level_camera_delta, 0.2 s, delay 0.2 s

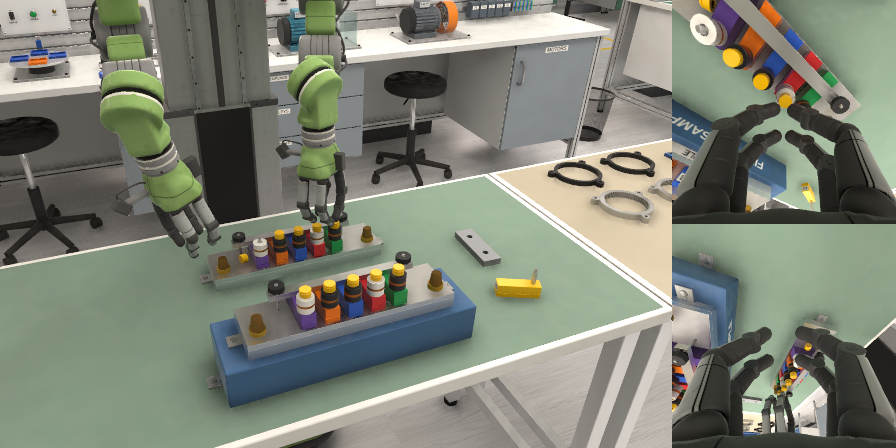R -230 512 794, 18 97 17, -67 0 74, 26, tips 18 -21 147, 18 21 146, -18 21 147, -18 -21 147. L -22 561 953, 6 100 -4, 48 0 88, 7, tips 18 11 143, 18 -12 146, -18 -10 146, -18 9 146. Base. Camera 680, 0 52 85, 100 0 0

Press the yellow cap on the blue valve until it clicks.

R500500501500500500500t500501500i500500500m500500500r500501500 L469499488500500500497t500499503i500502501m500500500r500500500 B500500500
